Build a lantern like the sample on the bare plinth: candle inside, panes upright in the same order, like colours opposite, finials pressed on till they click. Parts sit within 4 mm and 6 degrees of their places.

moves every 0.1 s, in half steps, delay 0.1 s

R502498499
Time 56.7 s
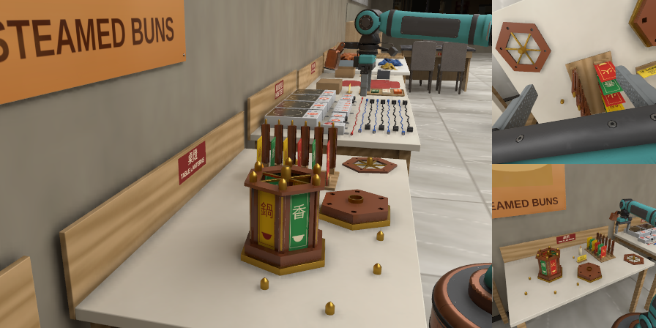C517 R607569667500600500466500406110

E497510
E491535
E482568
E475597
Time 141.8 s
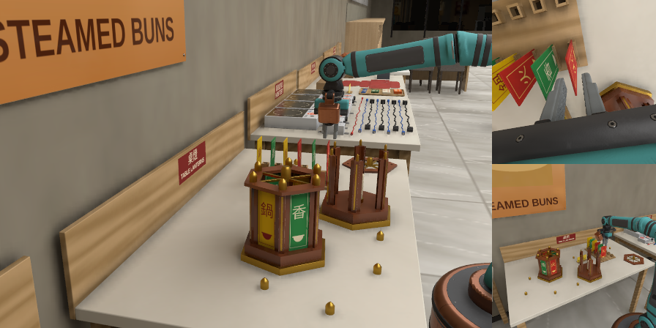C517 R576606655500600500596500474023

hold
hold
R499498498
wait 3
R501508498
R501520498
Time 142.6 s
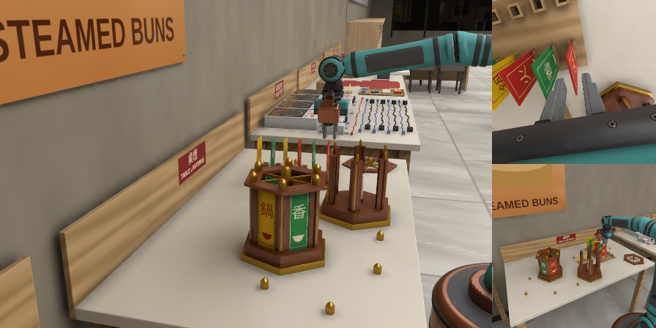C517 R576606655500600500596500473023

R502534499
R502540499500502500500
R502540499
R502536499
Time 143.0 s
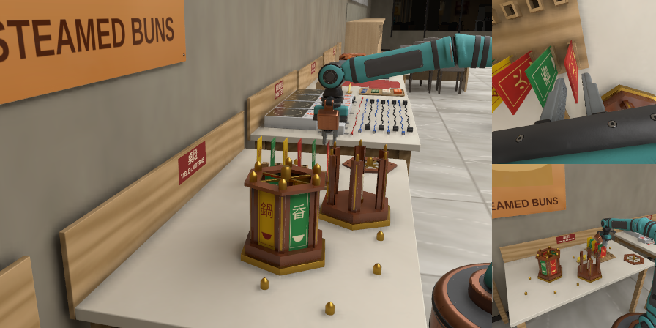C517 R576612655500600500596500473023

R502528499
R502520499
R502510499
hold
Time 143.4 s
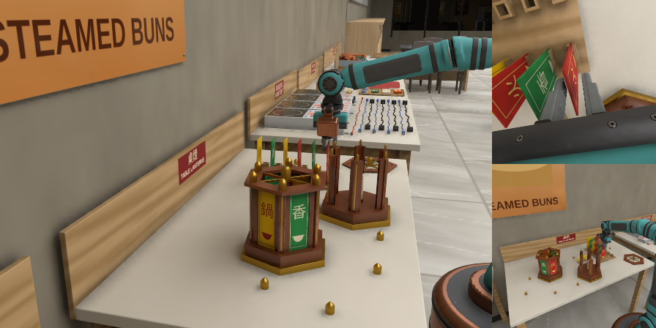C517 R576617655500600500596500473023

hold
hold
R502498499500500500477
hold
hold
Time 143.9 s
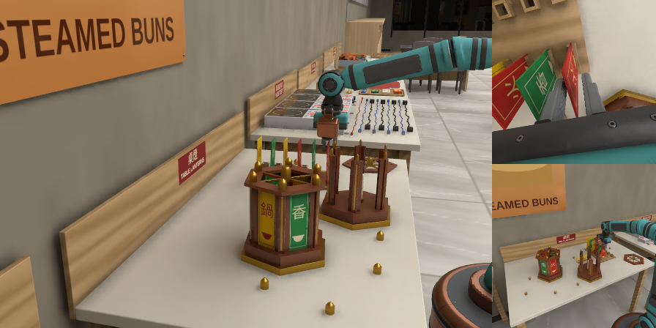C517 R576617655500600500596500473019

hold
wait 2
R501472498
R501444498
R501406498
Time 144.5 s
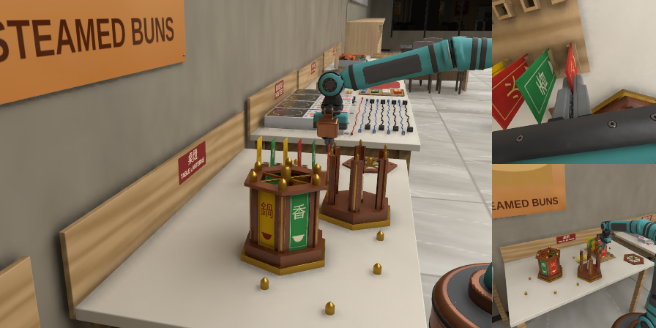C517 R576617655500600500596500473002

R501382498500502500500
R502362487500512500500
R507354473500524500500
R510356451500534500500
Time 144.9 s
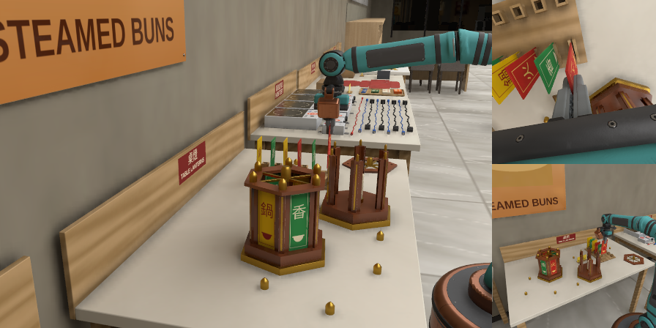C517 R576598654500600500596500471002

R514362431500540500500
R518376408500544500500
R520388392500544500500
R524404378500544500500
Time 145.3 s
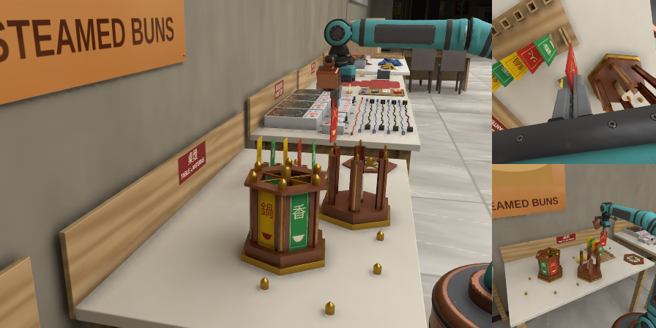C517 R578574643500600500587500450002

R525414369499544498500
R526426364497544500500
R526436361497544500500
R528446357499544501500
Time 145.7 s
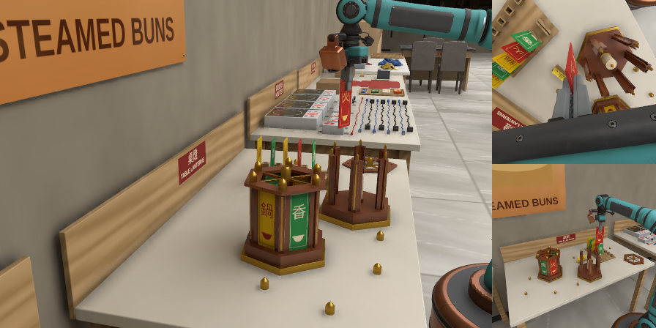C517 R581560624500600501572500431002

R528454353500544500500
R528466351500544500500
R526480355498542499500
R526502370497538501500
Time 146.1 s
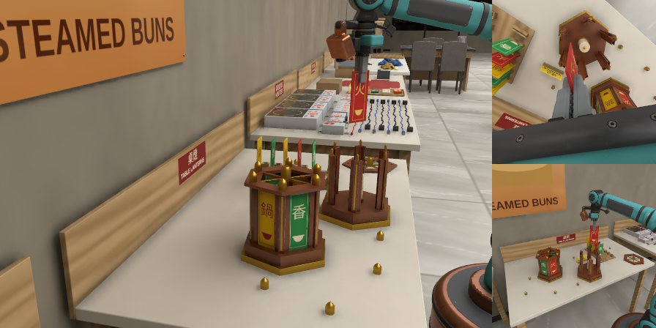C517 R586551599500600501551501414002

R522524391497534501500
R516548422497526501500
R511562449498518499500
R506562475498510499500
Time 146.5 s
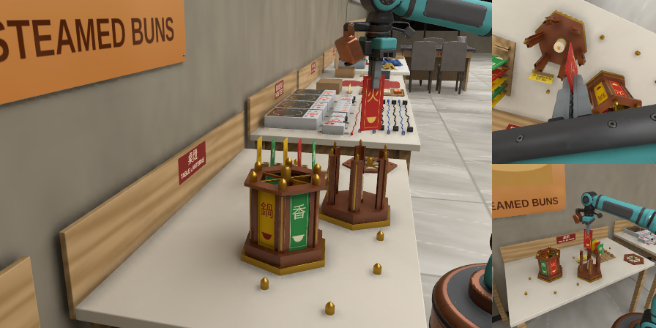C517 R590553575500600500529500404002

R505550489
R503530497
hold
hold
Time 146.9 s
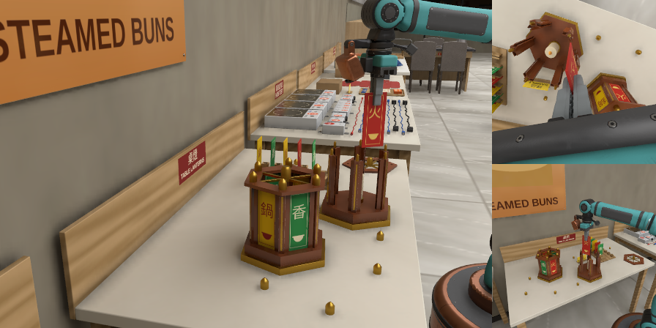C517 R590562572500600500524500403002

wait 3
R503496503
R505496503
hold
hold
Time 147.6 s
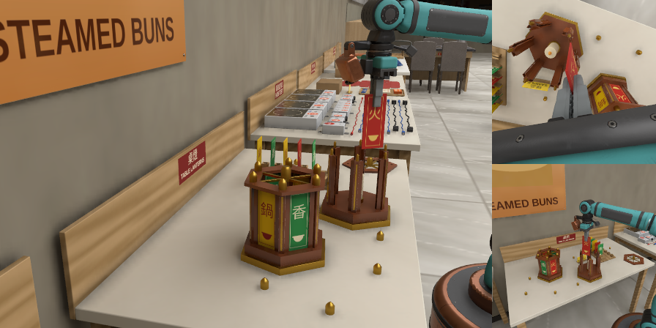C517 R590563572500600500524500403002

hold
R501510502
R501524502
R501534502
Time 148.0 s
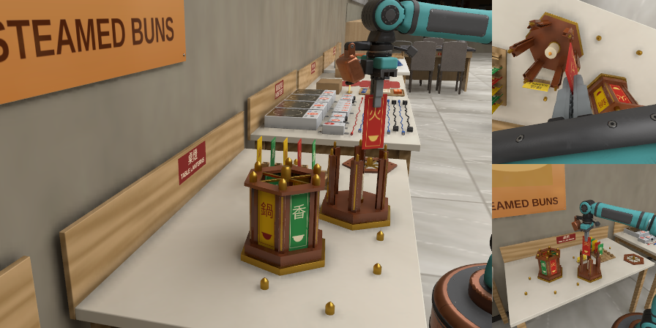C517 R591563572500600500524500403002

R504534501
R504528501
R502522500
R502520500
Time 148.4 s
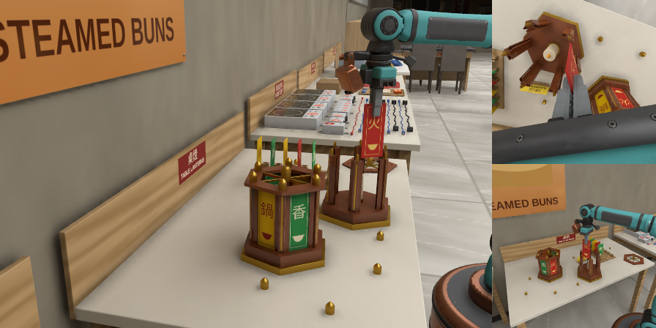C517 R590569572500600500524500403002

R502516500
R504510501
hold
hold
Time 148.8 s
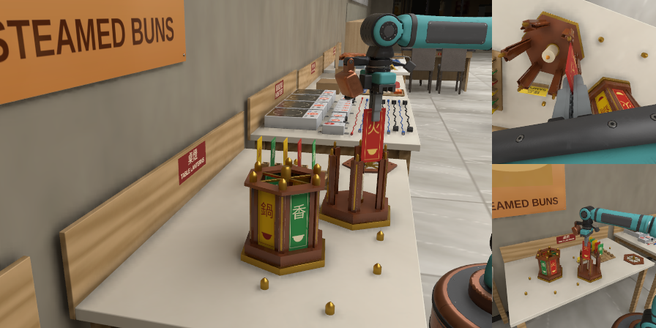C517 R591573572500600500524500403002

R502498500
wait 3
R502514500
R502532500
R504556501
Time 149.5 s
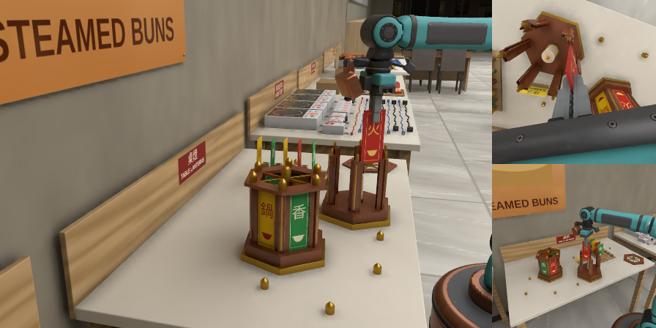C517 R590574572500600500524500403002

R504572501
R504586501
R502594500
R502592500
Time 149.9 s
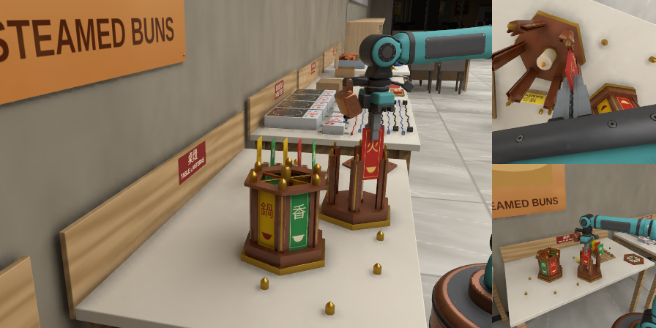C517 R591588572500600500524500403002

R502586500
R504574501
R504562501
R502546500
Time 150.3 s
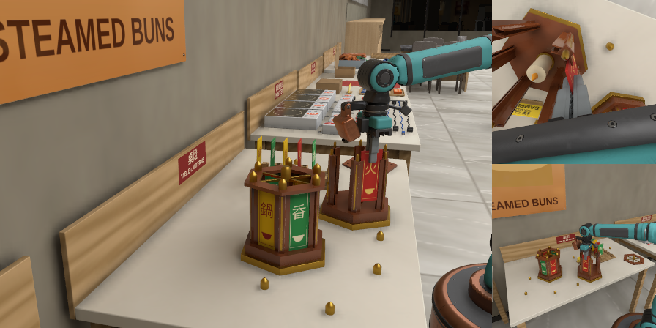C517 R591603572500600500524500403002

R502532500
R502516500
R504506501500500500514
hold
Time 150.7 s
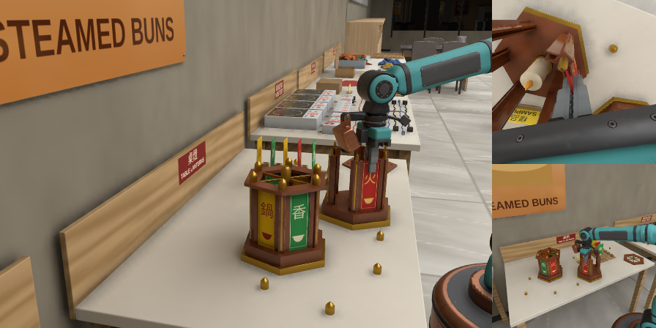C517 R591609572500600500524500403002

hold
hold
R502492500
R502470500
R501444502
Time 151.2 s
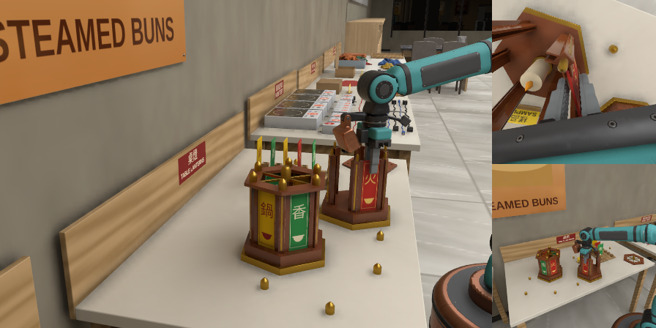C517 R591609572500600500524500403016

R499420510500498500500
R494410523500492500500
R484418554500480500500
R475436586500468500507
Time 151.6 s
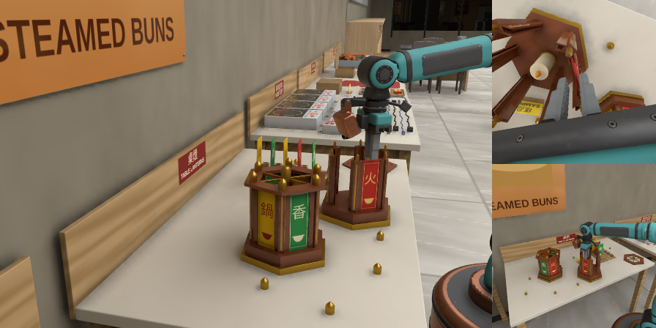C517 R590597574500600500526500403016

R465460621500456500500
R460480641502450501500
R456496653502446501500
R454508657502444501500
